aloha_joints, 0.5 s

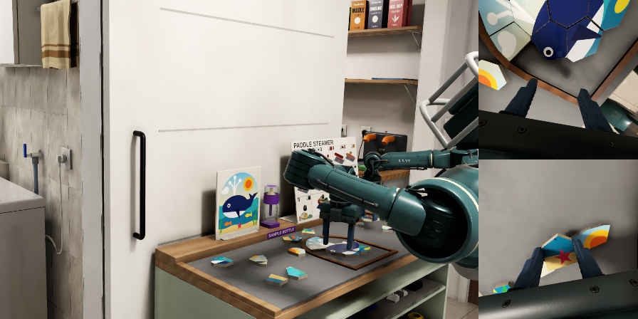R joints 106 54 -111 81 -80 83 -59, 524 -364 63, 1 -1 -100, 99 -10 1, 46. L joints 105 16 -104 98 -77 78 4, 419 6 63, 1 -1 -100, -97 -25 -1, 62. Torso joints 299. Base. Camera -336 1215 520, 69 -71 -15, -71 -70 4
[1.835, 0.271, -1.820, 1.718, -1.351, 1.357, 0.075, 0.57, 1.849, 0.937, -1.940, 1.411, -1.403, 1.454, -1.032, 0.42, 0.299, 0.000, 0.000, 0.000]

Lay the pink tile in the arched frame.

[1.890, 0.701, -1.908, 1.910, -1.385, 1.379, -0.077, 0.57, 1.903, 0.868, -1.945, 1.833, -1.396, 1.403, 0.223, 0.38, 0.299, 0.000, 0.000, 0.000]
